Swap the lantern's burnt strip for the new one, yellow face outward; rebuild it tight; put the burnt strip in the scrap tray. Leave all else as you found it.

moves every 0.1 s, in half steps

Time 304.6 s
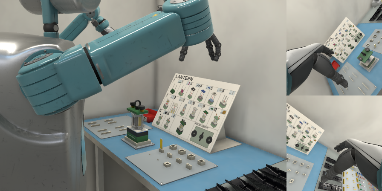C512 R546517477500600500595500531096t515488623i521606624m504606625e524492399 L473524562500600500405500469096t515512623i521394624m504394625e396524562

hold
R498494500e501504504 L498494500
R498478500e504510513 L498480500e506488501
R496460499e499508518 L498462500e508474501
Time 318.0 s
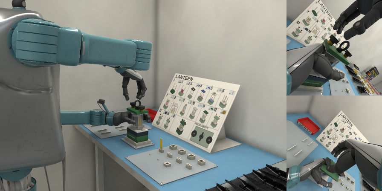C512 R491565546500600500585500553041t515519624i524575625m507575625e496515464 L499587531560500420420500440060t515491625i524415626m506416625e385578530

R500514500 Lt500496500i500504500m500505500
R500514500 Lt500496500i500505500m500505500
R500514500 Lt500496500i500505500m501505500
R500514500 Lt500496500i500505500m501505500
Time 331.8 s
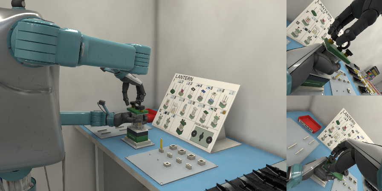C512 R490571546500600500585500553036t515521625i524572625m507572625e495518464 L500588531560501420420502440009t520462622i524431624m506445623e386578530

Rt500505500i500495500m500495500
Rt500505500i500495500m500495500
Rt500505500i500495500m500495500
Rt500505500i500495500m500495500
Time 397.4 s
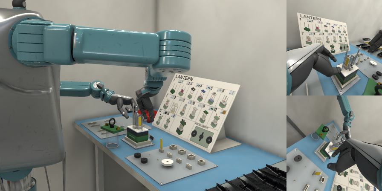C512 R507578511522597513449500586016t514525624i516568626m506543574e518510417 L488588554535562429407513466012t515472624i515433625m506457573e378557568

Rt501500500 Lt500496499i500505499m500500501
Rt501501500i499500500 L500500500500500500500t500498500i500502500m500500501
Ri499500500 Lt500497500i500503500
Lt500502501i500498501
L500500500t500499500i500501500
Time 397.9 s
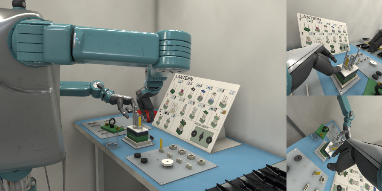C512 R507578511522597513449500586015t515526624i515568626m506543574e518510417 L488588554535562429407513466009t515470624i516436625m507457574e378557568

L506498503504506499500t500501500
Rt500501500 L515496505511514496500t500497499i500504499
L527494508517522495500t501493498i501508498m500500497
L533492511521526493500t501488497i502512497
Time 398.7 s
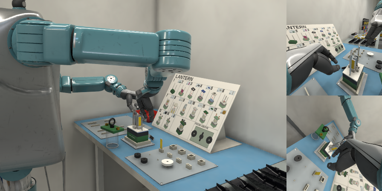C512 R507577511522597513449500586014t515527624i515568626m506543574e518510417 L496586557520575437403524496000t516464623i517443624m507457573e397553568

L531492507524528492500
L528494503523530494500t500501500
L525496494523530494500
L524500490523528494500
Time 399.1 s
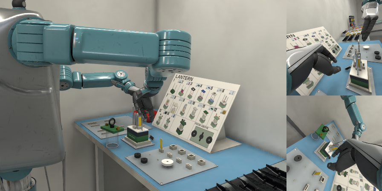C512 R507577511522597513449500586014t515527624i515568626m506543574e518510417 L503585558511585448407527524008t515470624i515437625m507456574e409548567

L521502481524528492500
L518504475524530492500
L516508466523530494500
L514510462523528494500
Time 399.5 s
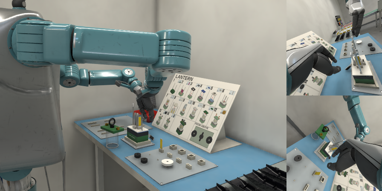C512 R507577511522597513449500586014t515527624i515568626m506543574e518510417 L507586554507592461416526548008t515470624i515437625m507456574e418544564

L510512461523528494500
L508512463524528492500
L507522467521526493500
L507534469515520496500
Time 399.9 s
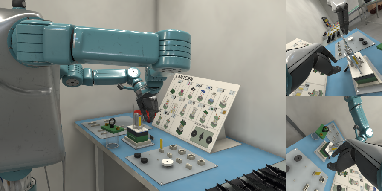C512 R507577511522597513449500586014t515527624i515568626m506543574e518510417 L509590547505597476429520567008t515470624i515437625m507456574e423544561

L506544477511512498500
L505546485507508497500
L501534492
L501516496
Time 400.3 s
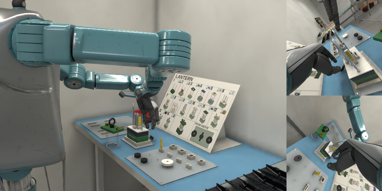C512 R507578511522597513449500586014t515527624i515568626m506543574e518510417 L510598543505598481434518573008t515470624i515437625m507456574e426545557

hold
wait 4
L500500502
hold
hold
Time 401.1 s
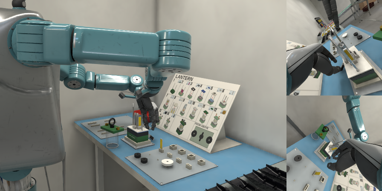C512 R507578511522597513449500586014t515527624i515568626m506543574e518510417 L510599543505598481434518573008t515470624i515437625m507456574e426545557

L500510498
L499522496
L499530494
L499530494
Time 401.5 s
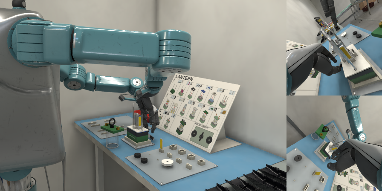C512 R507578511522597513449500586014t515527624i515568626m506543574e518510417 L509603543505598481434518573008t515470624i515437625m507456574e426546555

L501528494
L501526494
L501516496
hold
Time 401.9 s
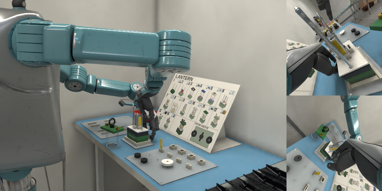C512 R507578511522597513449500586014t515527624i515568626m506543574e518510417 L510608542505598481434518573008t515470624i515437625m507456574e428547553

hold
Lt500498500i500502500
Lt500496500i501504500
Lt500496500i501505500
Lt500496500i501505500
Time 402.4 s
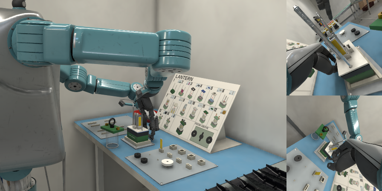C512 R507578511522597513449500586014t515527624i515568626m506543574e518510417 L510608542505598481434518573002t515466624i516441625m507456574e428547553

Lt500496500i500505500
Lt500496500i500505500
Lt499496500i500505500
Lt500496500i501505500
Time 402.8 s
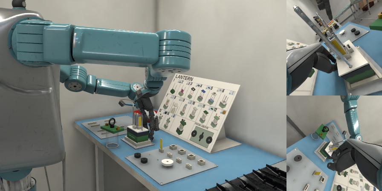C512 R507578511522597513449500586014t515527624i515568626m506543574e518510417 L510608542505598481434518573000t515462624i516446626m507456574e428547553

Lt500498500i500501500
Lt501497499i501505498
Lt501492497i501509496m500500497
Lt501489496i502512495
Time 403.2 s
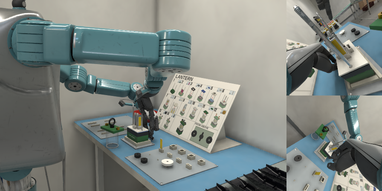C512 R507578511522597513449500586014t515527624i515568626m506543574e518510417 L510608542505598481434518573000t515461624i517448625m507456573e428547553

Lm500500497
Lt501489496m500500497
Lm500500497
Lm500500497
hold
Lm500500497
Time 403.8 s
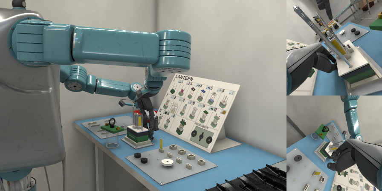C512 R507578511522597513449500586014t515527624i515568626m506543574e518510417 L510608542505598481434518573000t515461624i517448625m507456568e428547553

L504492503
L509476508
L511462518502498500500m500500497
L509456532506494499500
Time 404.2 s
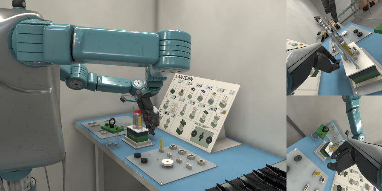C512 R507578511522597513449500586014t515527624i515568626m506543574e518510417 L511602544505598482433517573000t515461624i517448625m507456564e429545554

L502454551511484498500e468488545
R500500500 L492450572515474496500t502489496m500499499
L484452585519470495500
L481460590519470495500
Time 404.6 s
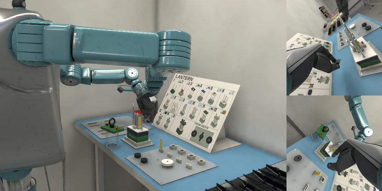C512 R507577511522597513449500586014t515527624i515568626m506543574e518510417 L509592560510599495422511561000t515460624i517448625m507455563e420543564

L484470587519470495500
L485482577521468495500
L486492571521468495500
L486498573521468493500
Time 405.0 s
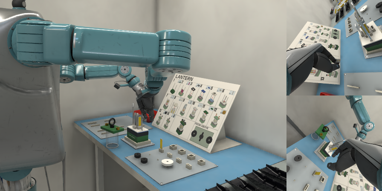C512 R507578511522597513449500586014t515527624i515568626m506543574e518510417 L506589577513598512410506543000t515460624i517448625m507455563e411541571

L485502579523466494500
L485502581523466496500
L487500581521468495500
L487500579521468493500
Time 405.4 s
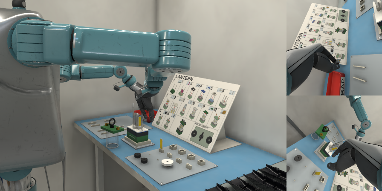C512 R507578511522597513449500586014t515527624i515568626m506543574e518510417 L504589592511595528403504524000t515460624i517448625m507455563e405541574

L488502575523466494500
L488502571523466496500
L491510569521470495500
L495520570517474497500
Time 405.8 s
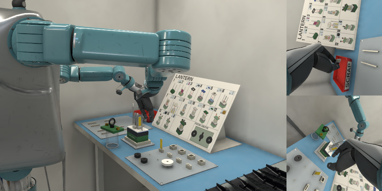C512 R507577511522597513449500586014t515527624i515568626m506543574e518510417 L501590610505588546400507499000t515460624i517448625m507455563e404542574

L498530564515478496500
L501534555513482496500
L502532539511488498500
L501516518
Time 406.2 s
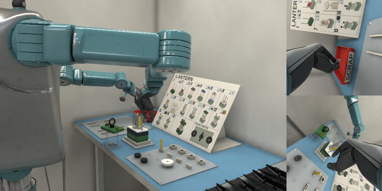C512 R507578511522597513449500586014t515527624i515568626m506543574e518510417 L501596621501585553401509488000t515460624i517448625m507455563e409544571

hold
hold
hold
B501500500
B509500500
